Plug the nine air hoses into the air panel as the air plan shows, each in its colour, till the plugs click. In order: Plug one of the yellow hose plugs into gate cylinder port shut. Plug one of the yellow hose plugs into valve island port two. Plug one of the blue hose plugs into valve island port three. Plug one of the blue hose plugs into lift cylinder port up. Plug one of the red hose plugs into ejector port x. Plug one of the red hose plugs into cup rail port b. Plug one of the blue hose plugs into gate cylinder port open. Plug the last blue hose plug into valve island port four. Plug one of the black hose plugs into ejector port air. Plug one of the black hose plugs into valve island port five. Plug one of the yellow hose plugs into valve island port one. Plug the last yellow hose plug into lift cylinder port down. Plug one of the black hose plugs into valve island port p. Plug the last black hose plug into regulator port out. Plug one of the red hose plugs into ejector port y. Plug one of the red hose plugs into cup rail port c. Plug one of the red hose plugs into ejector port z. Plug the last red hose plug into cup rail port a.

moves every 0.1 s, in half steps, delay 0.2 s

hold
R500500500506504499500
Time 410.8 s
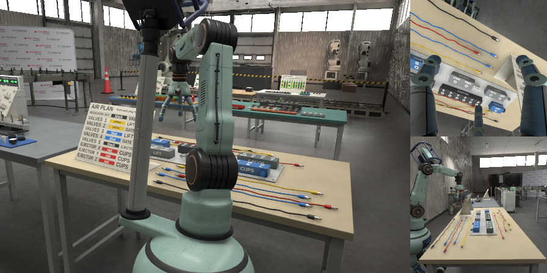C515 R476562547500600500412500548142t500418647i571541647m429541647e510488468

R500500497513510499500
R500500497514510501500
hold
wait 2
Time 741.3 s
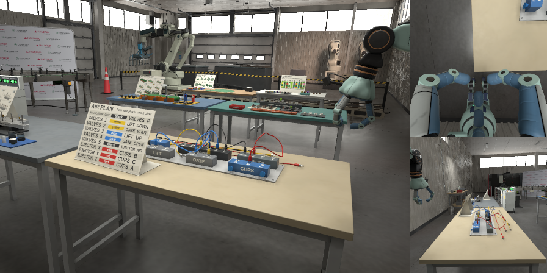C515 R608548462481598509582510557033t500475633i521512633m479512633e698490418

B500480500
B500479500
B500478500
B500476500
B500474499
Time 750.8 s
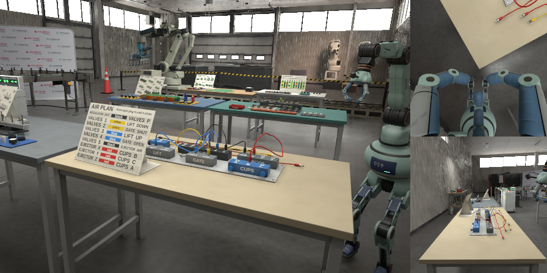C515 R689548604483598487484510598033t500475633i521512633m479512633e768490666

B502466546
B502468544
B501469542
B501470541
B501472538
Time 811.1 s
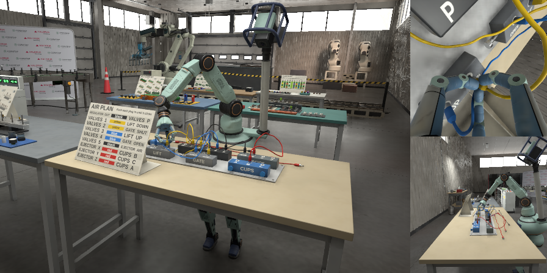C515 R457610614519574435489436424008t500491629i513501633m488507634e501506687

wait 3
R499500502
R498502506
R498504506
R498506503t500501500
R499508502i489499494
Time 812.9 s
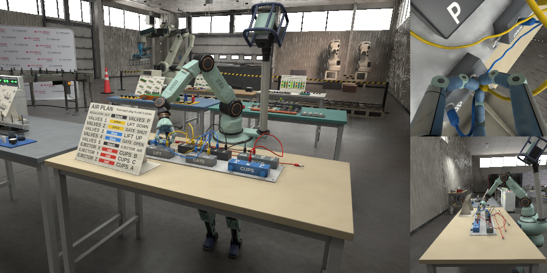C515 R456612614519574435490436424008t500492629i513501634m488508633e500507686

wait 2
Ri490498493
Rt500498501i493500495m506495495
Rt500493502i500504497m500498497
Rt500489503i506507499m494501499
Rt500490503i507508500m493502500
Ri506508501m493502500
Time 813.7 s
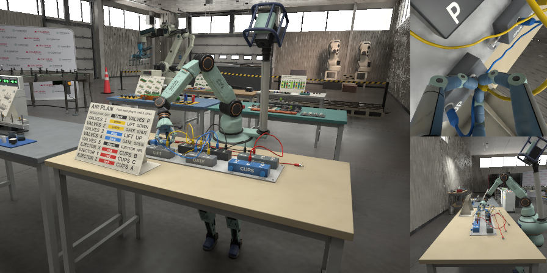C515 R456612614519574435489436424013t500486631i514502631m487508632e500507686

Ri502506501
Rt500499500i499503500m496501500
hold
R499500502500502500500
R499500502503502500500m500499500
R501500498518500503500
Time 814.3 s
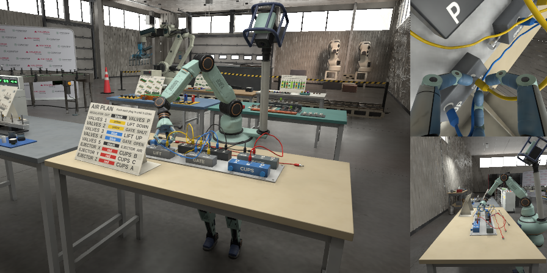C515 R456612614519574435489436424027t500480633i518511632m480512632e500507686

R500498497536500509500m501498500
R501496496545500513500
R501494496547500514500m501498501
R499494494547500514500
R499494494548500515500m501499500
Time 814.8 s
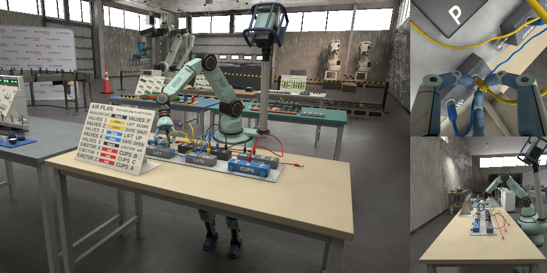C515 R456612614513589457493458410026t500479633i518510632m481511632e505506683

R500494493548500515500
R502496494547502514500
R500498497532502511500
hold
Ri500500501m500501500
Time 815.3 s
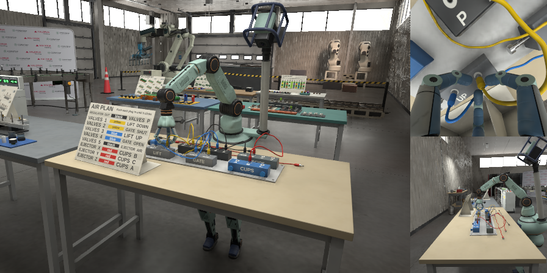C515 R456611614502600494496494400025t500479633i518510632m482510633e507510675

hold
hold
hold
Rt500505500i495497500m504497500
hold
Rt500505500i495497499m504497500
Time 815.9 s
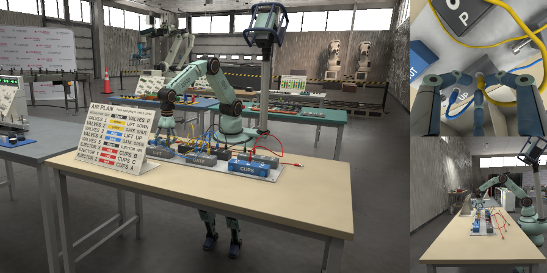C515 R456611614500600500496500400023t500480633i517510633m483510633e507511674

Rt500504500i499499499m504497500
Rt500504500m504498500
Rt500504500m500500499
Rt500505500m499501500
Rt500505500
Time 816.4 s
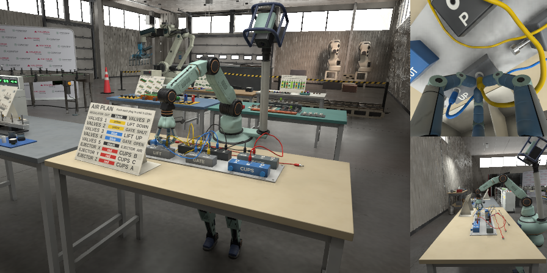C515 R456611614500600500496500400013t500488633i515508633m488507633e507511674

Rt500505500
Rt500501499i497499499m502499499
Rt500506495i490495494m510494494
Rt500510492i484491489m516491489
Rt500512491i482490486m517490486
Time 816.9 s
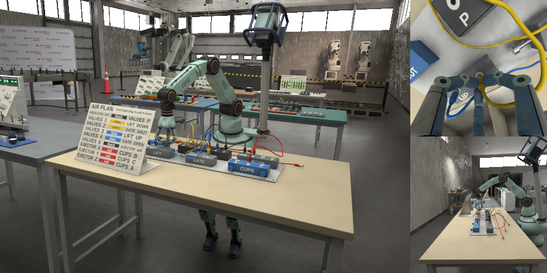C515 R456611614500600500496500400009t500492632i514508633m487507632e507511674

Rt500510493i485492489m514492489
hold
R500506500
R500510500
R500514500t500511492i483491488m516491488
R500518500t500512491i482490486m518490486
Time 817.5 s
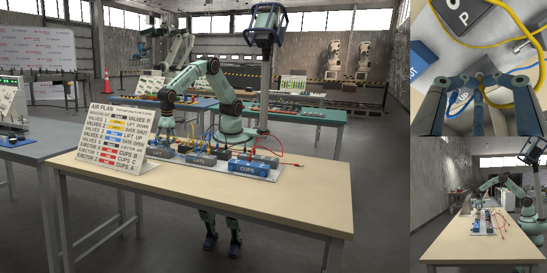C515 R456611614499600499496499400009t500493632i513507633m488507632e507511674

R500522500t500514490i480489484m519489484
R500526500
R500528500t500513490
R501528498
hold
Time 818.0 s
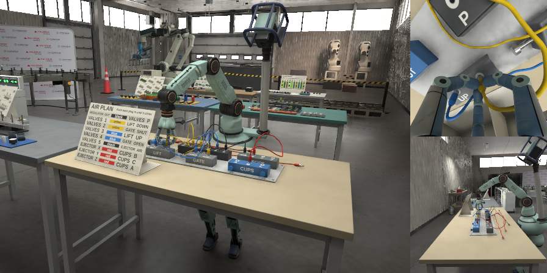C515 R456612614499600499496499400009t500493631i513508632m487506632e507511673

Rt500511493m517496488
R496514495
hold
hold
Ri482488484
